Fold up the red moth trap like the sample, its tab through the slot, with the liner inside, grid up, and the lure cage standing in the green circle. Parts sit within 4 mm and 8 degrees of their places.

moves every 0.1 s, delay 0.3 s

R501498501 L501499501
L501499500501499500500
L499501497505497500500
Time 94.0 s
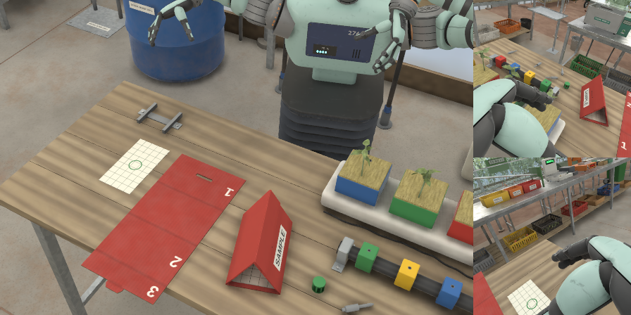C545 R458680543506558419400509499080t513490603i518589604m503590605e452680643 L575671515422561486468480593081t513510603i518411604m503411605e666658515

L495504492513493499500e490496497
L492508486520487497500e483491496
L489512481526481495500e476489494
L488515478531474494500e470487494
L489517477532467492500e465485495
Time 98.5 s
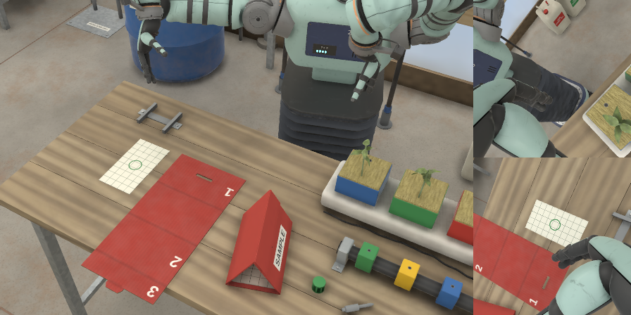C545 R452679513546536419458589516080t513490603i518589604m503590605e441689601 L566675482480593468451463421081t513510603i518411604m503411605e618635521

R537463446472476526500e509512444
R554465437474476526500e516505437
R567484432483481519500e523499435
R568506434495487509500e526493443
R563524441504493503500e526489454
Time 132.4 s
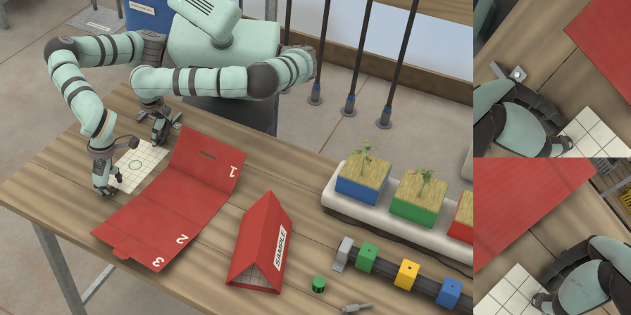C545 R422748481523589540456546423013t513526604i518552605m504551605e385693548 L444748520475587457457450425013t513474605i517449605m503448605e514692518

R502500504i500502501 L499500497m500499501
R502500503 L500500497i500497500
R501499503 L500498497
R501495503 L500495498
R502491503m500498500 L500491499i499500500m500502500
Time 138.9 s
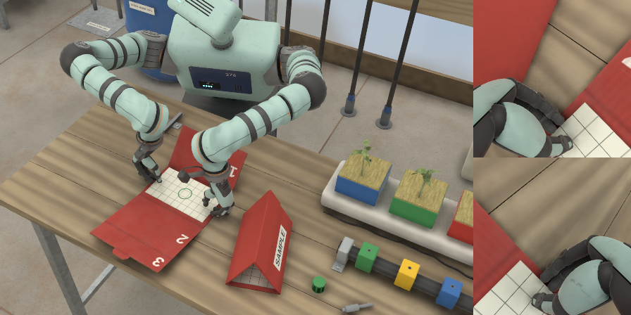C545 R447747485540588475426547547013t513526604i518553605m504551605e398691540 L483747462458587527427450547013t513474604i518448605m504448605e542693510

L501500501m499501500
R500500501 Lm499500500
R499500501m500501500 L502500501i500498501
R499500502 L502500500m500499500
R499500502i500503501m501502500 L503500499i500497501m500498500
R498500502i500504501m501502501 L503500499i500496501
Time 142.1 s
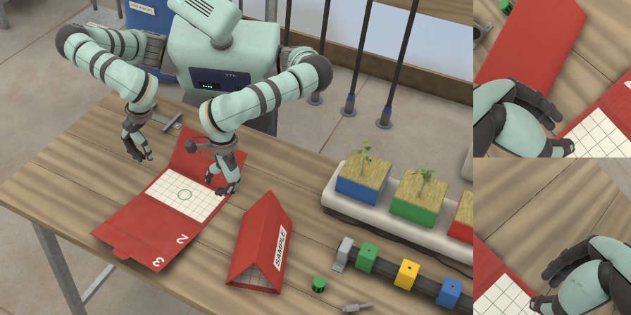C545 R441727487539586468425550543022t513522605i518557606m504557605e396682547 L485725463451585518428449547023t513478605i518443605m504443605e545684515

R481481499492494499500 L499489524498484506500
R479491500494493499500 L498496527501480506500
R474497501496491499500 L497499531504475506500
R468498500496489498500 L496499534506471506500
R462499500496488498500 L496499536508468507500
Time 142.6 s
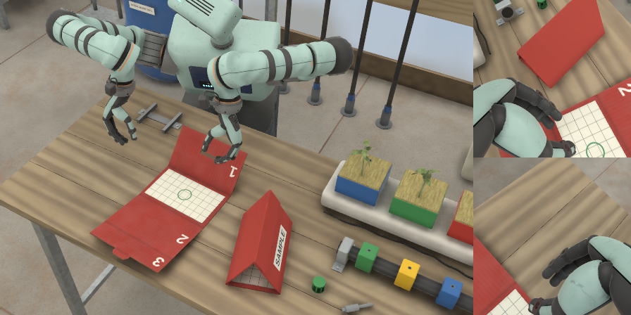C545 R431712487545577455422558523026t513520605i518558606m504559606e386679558 L484712476437577489424442530026t513480604i518441605m504442605e558676522

R458499500496487499500 L496499537509467507500
R456499499496487500500 L496499537509467507500
R456499499496487500500 L496499536508469507500
R456498499496487500500 L497500533507472506500
R458499499496487500500 L497502531505476505500
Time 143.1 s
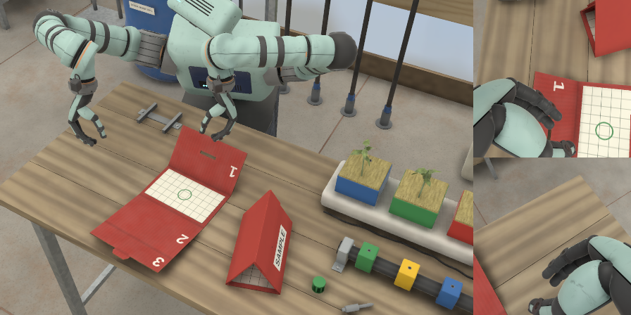C545 R413712487556573461421561503026t513520605i518558606m504559606e376684566 L482711492441572464428432482026t513480604i518441605m504441605e559675524

R462499499497488500500 L496511530504479504500
R466498499497490501500 L496521528503481503500
R473498499498492501500 L498526524502485502500e494506493
R481498500498494501500 L499525518501489501500
R491498501 L500515510501494501500
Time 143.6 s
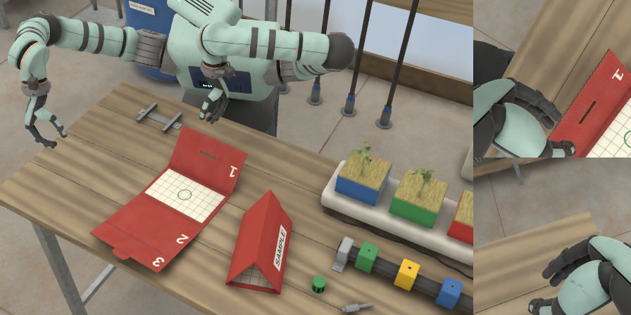C545 R390712486565571471424561480026t513520605i518558606m504559606e368690574 L480715508455571445453429447026t513480604i518441605m504441605e558675523

L501505504
hold
R502498500500500500500 L501498501500500500500
L501498501
hold
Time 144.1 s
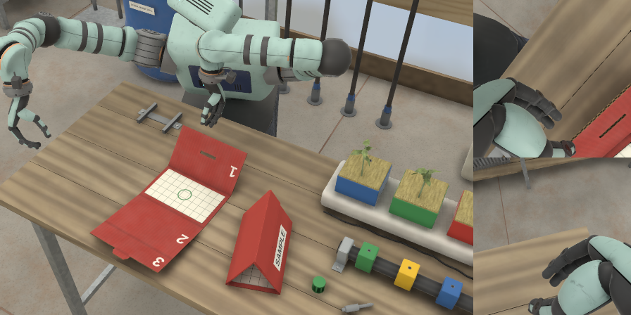C545 R382712485566571474425560473026t513520605i518558606m504559606e367691575 L480724514462571440462429440026t513480604i518441605m504441605e557677521

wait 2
R502498501 L502499500
R503497501
L501498500
L501498500
hold
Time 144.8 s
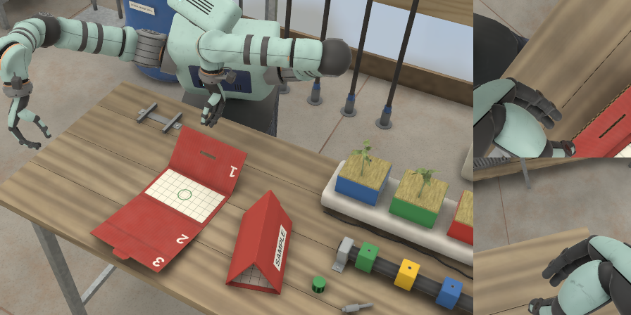C545 R382712485566571474425560473026t513520605i518558606m504559606e367691575 L480724514462571440462429440026t513480604i518441605m504441605e557677521

hold
L500502499
L498505497t500497500i500503500m500503500
L497508495i500502500m500501500
L496509493t500492498i500505499m500503499
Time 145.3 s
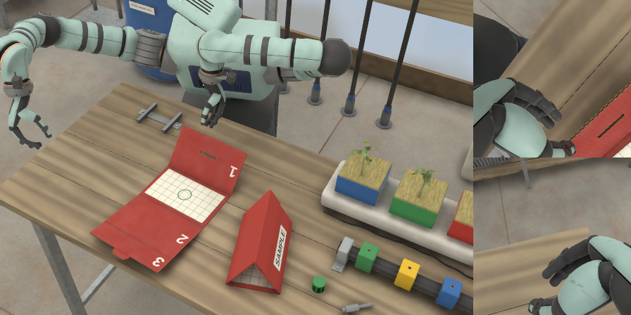C545 R383712485566571474425560473026t513520605i518558606m504559606e367691575 L480724514462571440462429440026t513480604i518441605m504441605e557677521

L496510492t500496500i500504500m500504500
L495511492t500495499i500504499m500502499
L496510493t500502501i500501500m500501500
L497507495t500499500i500502500m500501500
L499502497t501493498i500505499m500503500
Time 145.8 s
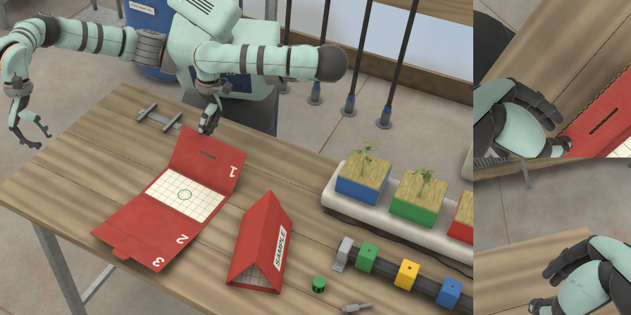C545 R383712485566571474425560473026t513520605i518558606m504559606e367691575 L477730509462571440462429440015t513474604i518447605m504446605e554680518

Lt500499500i500501500m499500500
L502499501t500502501i500498501m500500501
Lt499502501i500500501m500502500
Lt500498500i500504500m500505500
Lt500496500i500506500m500505500
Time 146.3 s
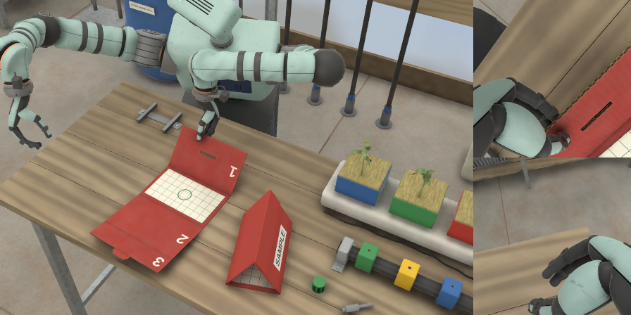C545 R383712485566571474425560473026t513520605i518558606m504559606e367691575 L476732508462571440462429440010t513471603i518450605m503447605e553682517

Lt500496500i500505500m500505500
Lt500497500i500505500m500505500
Lt500497500i500505500m500505500
Lt500496500m500505500
Lt500497499i500503498m500501499
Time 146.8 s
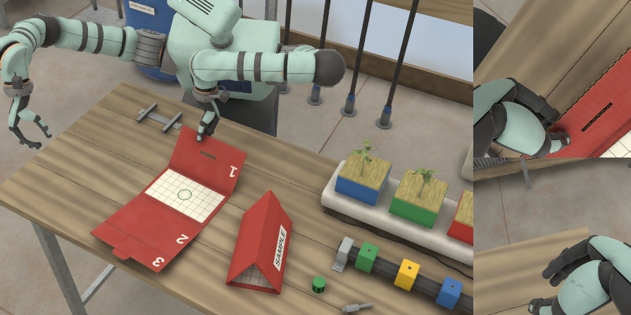C545 R383712485566571474425560473026t513520605i518558606m504559606e367691575 L476732508462571440462429440003t513469604i518454606m503454605e553682517

Lt501490496i499507497m500502498
Lt502483493i499510495m501504497
Lt502483493i499511495
Li499512495m500505497
hold
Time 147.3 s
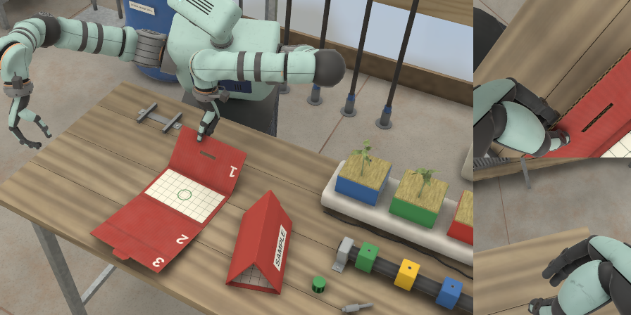C545 R383712485566571474425560473026t513520605i518558606m504559606e367691575 L476732508462571440462429440000t513468604i518456605m503456605e553682517

L501499502t502481492i498514494m500506497
R501497501501500500500 L502501504499499501500t503474487i497518491m501508496
R501496501 L503505505497499501500t503473486
R502494501501500499500 L504507507497500501500i498519490m501509496
R501493501502500499500 L504508508497500502500
R501494501503500499500 L505508507497500502500
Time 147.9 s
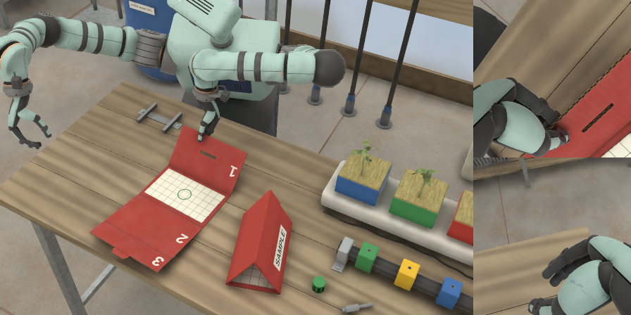C545 R383712485566571475425561474026t513520605i518558606m504559606e367691575 L476733508462570439463428441000t513467604i518457605m504456605e553682517

R501495500503500499500 L505507506497501502500
R501496500502500499500 L506504504498501502500
R501497501502500499500 L507501501499502502500
R502498501503500499500 L509500499499506501500
R502498501504500499500 L511499498499509501500
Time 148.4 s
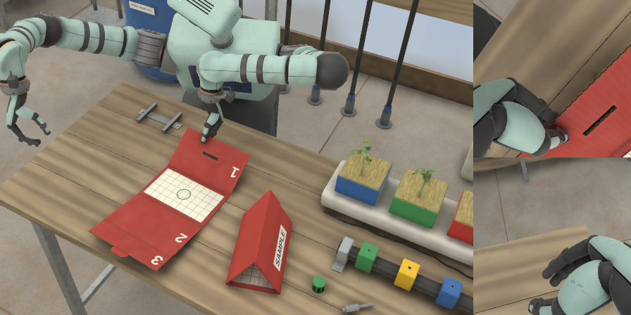C545 R383709485568570478426563476026t513520605i518558606m504559606e369690572 L478738511459565436465424445000t513466604i517457605m506456605e555683516

R502499501504500499500 L514499496500511501500
R501498501504500499500 L516499496500514500500
R501498500504500498500 L517498495500516499500
R501498500504500498500 L517498495500517499500
R501499501504500499500 L517499495500517499500
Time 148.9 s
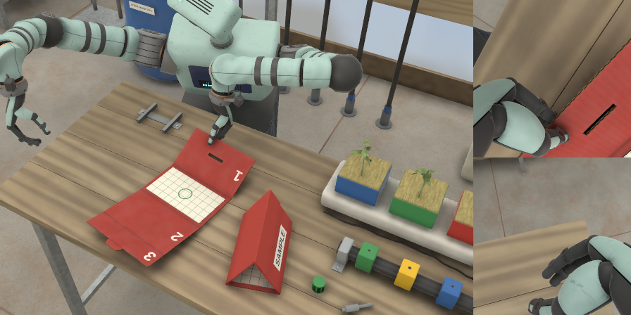C545 R383709485569570483428567480026t513520605i518558606m504559606e371689570 L483738510449563442459422452000t513466604i517457605m506456605e563685517

R501498501504500499500 L516499495500517499500
R501498501504500498500 L514499494500516500500t504474486i499519490m498509494
R501499501504500499500 L512499494500515500500
R501501501503500499500 L510499492500515500500
R501503501503500499500 L509498490500516500500m502508496
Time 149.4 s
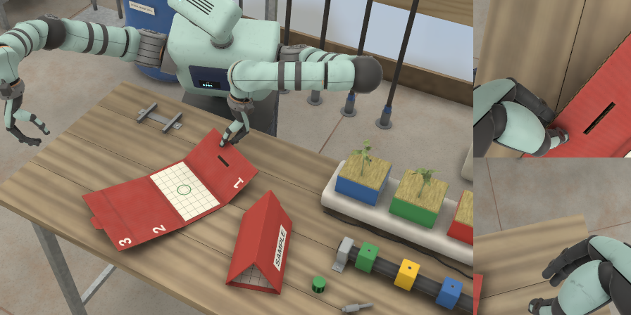C545 R383709485572568489431571486026t513520605i518558606m504559606e374687565 L492738507432564463444423469000t513466604i517457605m505457605e579690521

R501505501503500499500 L509498488500517500500
R500507501503500499500 L508499486499518500500e507503503
R500509501504500499500 L507499486499517500500
R501510501504500498500 L506498487499516500500m499510495
R501511501503500498500 L505499488500514500500
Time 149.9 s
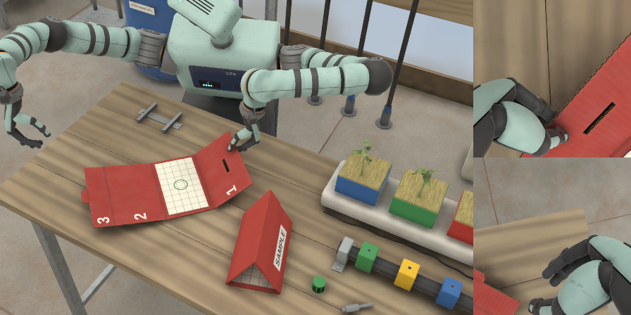C545 R383712485573568493432573490026t513520605i518558606m504559606e376687563 L496738502425564483438423486000t513466604i517457605m504456605e584692523

R501512502503500499500 L503499490500511500500
R501512502503500499500 L502498493500507500500m503507496
R501511501502500499500 L500497496500504499500
R501511501502500499500 L497495499499502498500
R500511501502500499500 L495492501499500497500m501509495
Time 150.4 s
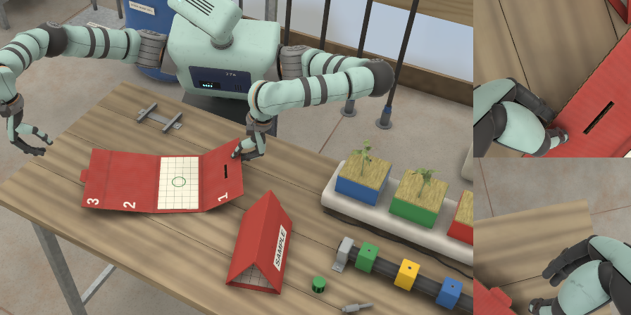C545 R383719485575566497434575496026t513520605i518558606m504559606e375690561 L498738496423564504436423503000t513466604i517457605m501457605e585694523

R500510501502500500500 L493489502500499497500
R500509502502500500500 L492488502500500497500
R501507502 L493490502499500497500
R501505501501500499500 L496493502t503480491i499515493m502506496
R501502501 L498495502500500499500t501493498i500505498m501502499
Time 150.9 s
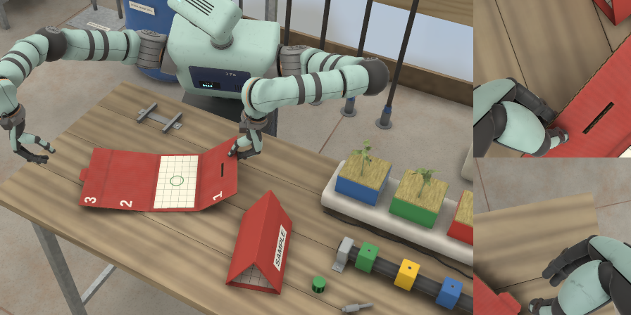C545 R383725485576565500435576499026t513520605i518558606m504559606e375693560 L496735495426567504433426504000t513466604i517457605m501457605e581691522

Lt500501500i500499500m500499500
Lt500501500i500499500m500499500
Lt500501500i500498500m500498500
Lt500501500i500498500m500498500
Lt500505500i500492500m499493500
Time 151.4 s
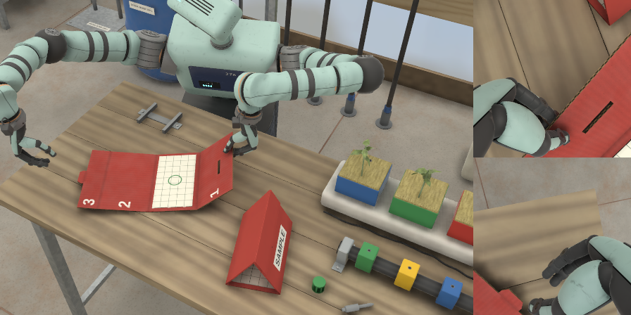C545 R382728485577564501436577500026t513520605i518558606m504559606e374694559 L494733496429570504430428504000t513468604i517455606m501455605e578689521

Lt500511500i500489500m500489500
Lt500509500m501491500
Lt500505500
Lm502498500
hold
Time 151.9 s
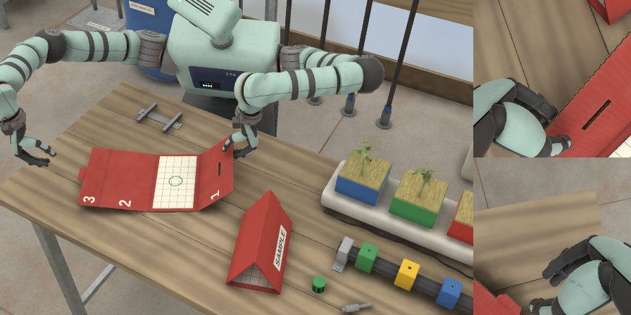C545 R382727485577564501436577500026t513520605i518558606m504559606e374694559 L494733496428570504430428504016t513475604i517446606m501447605e578689521

hold
hold
Li500501499
hold
R501499502
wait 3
R506507502500500502500
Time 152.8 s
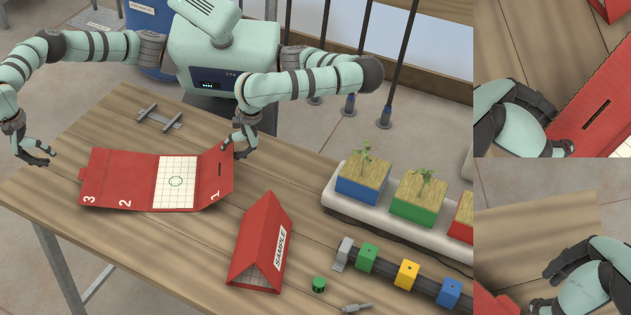C545 R382728485577564501436577500026t513520605i518558606m504559606e374694559 L494733496428570504430428504022t513478604i517444605m503443605e578689521

R511515503500500504500
R514520504500500505500e496505502
R516522504500500505500e497504502
R517520503500500504500
R517516503500500503500t500504500i500496500m500497500
R515510503t500503499i500497499m500499499
